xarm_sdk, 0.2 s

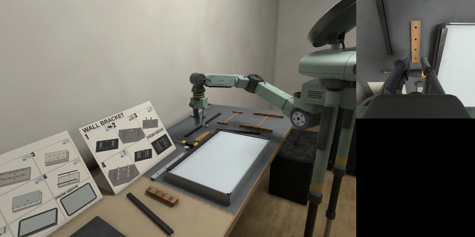R 681 263 109, 0 1 -100, -97 -25 0, 27. Base. Camera -152 1026 548, 76 -55 -34, -61 -78 -9
arm.set_servo_cartesian([681.1, 263.2, 108.9, 179.9, 0.3, -75.4])
arm.set_gripper_position(190)
base.move(0.0, 0.0, 0.0)

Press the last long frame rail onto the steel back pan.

arm.set_servo_cartesian([719.4, 216.8, 107.9, 179.9, 0.1, -75.4])
base.move(0.1, 0.0, 0.0)
